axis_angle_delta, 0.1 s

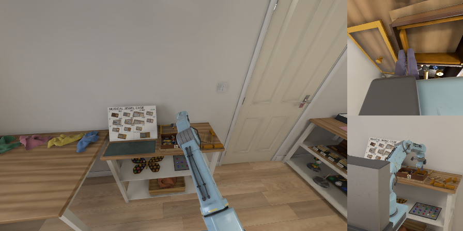R 812 18 877, 22 -7 -97, -98 0 -22, 5. Base. Camera 29 176 1534, 85 -8 -52, -10 -100 0

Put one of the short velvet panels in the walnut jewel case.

position: 0.3 0.0 -0.3; gripper: 0.0
